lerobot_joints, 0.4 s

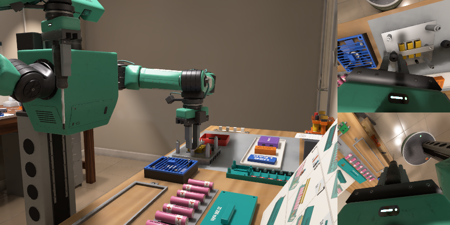R joints 156 71 -116 130 -51 106 -12, 333 -327 304, -1 0 -100, -95 32 1, 29. L joints 84 22 -84 101 86 -95 -121, 538 18 60, 0 0 -100, 35 94 0, 24. Torso joints 556. Base. Camera 877 -852 309, -43 89 -15, 90 44 -1
{"right_j1.pos": 155.6, "right_j2.pos": 71.0, "right_j3.pos": -116.2, "right_j4.pos": 130.2, "right_j5.pos": -50.8, "right_j6.pos": 105.5, "right_j7.pos": -11.9, "right_grip.pos": 26, "left_j1.pos": 84.5, "left_j2.pos": 21.5, "left_j3.pos": -84.2, "left_j4.pos": 101.4, "left_j5.pos": 85.6, "left_j6.pos": -94.6, "left_j7.pos": -121.3, "left_grip.pos": 22, "t1.pos": 555.6, "forward.pos": 0.0, "left.pos": 0.0, "turn_left.pos": 0.0}

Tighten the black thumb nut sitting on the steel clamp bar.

{"right_j1.pos": 155.6, "right_j2.pos": 71.0, "right_j3.pos": -116.2, "right_j4.pos": 130.2, "right_j5.pos": -50.8, "right_j6.pos": 105.5, "right_j7.pos": -11.9, "right_grip.pos": 0, "left_j1.pos": 84.6, "left_j2.pos": 21.5, "left_j3.pos": -84.2, "left_j4.pos": 101.2, "left_j5.pos": 85.7, "left_j6.pos": -94.6, "left_j7.pos": -133.1, "left_grip.pos": 35, "t1.pos": 555.6, "forward.pos": 0.1, "left.pos": -0.1, "turn_left.pos": 0.0}
